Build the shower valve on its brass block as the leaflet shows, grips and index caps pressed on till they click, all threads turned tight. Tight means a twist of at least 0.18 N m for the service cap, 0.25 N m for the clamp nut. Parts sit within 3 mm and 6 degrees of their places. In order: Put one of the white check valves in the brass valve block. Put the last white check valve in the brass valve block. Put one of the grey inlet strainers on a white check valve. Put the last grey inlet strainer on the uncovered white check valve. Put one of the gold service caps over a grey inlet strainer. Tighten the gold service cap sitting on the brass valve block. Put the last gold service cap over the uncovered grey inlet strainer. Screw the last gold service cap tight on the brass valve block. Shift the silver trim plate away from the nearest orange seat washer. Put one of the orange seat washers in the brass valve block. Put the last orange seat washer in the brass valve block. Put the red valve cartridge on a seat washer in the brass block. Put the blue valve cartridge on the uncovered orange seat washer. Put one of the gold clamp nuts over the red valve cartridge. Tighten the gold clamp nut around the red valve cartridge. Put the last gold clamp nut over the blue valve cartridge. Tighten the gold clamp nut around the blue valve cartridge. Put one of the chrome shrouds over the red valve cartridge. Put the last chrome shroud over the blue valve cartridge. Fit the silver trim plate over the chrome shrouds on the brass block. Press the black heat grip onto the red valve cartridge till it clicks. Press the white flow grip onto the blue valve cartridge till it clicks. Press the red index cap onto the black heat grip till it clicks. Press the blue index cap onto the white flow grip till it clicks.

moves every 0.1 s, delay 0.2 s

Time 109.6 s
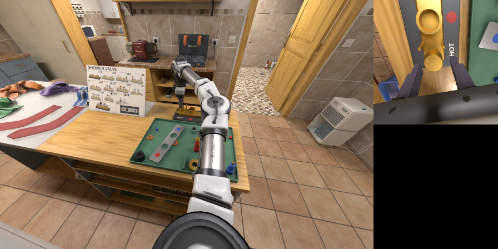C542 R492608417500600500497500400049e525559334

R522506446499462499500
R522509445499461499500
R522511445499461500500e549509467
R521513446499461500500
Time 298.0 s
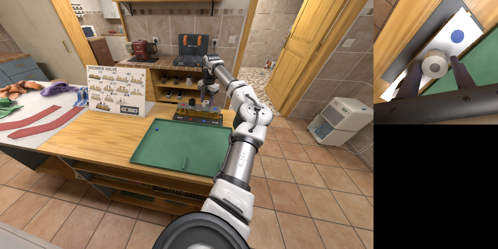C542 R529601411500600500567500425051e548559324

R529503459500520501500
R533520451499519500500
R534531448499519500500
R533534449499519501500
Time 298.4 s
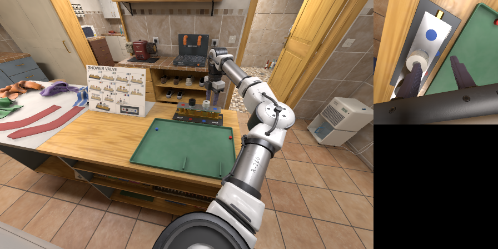C542 R536595400500600500544500410051e559555315

R531534452499519501500
R529533456499519501500
R524529463500519500500
R518524471500518500500
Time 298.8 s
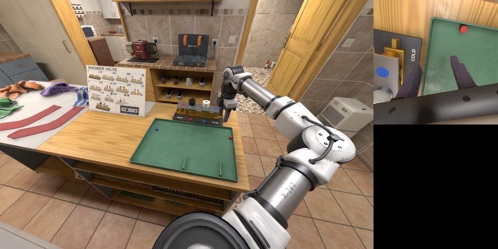C542 R549607379500600500517500401051e578561295

R512519482499518501500
R507514489499518501500
R503508495500511500500
hold
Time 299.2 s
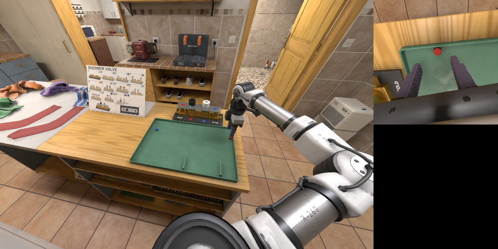C542 R557618367500600500490500401051e586565282

hold
hold
R500509501500500500480
R499517502
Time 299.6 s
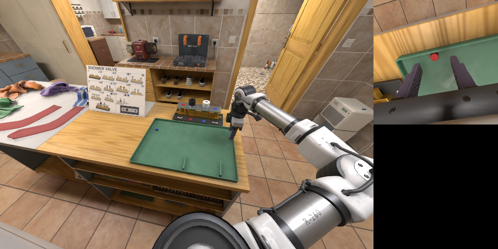C542 R558620366500600500480500402051e587565280

R499518501e501513502
R500513501
R500507500
R500502500
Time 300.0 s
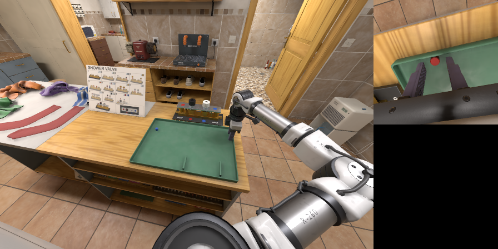C542 R558626366500600500480500402031e587568281

hold
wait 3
R500500500499500500470
hold
R500500500500500500500
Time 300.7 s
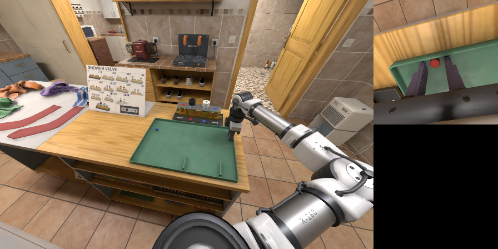C542 R558627366500600500480500402031e587569281

hold
hold
hold
hold
hold
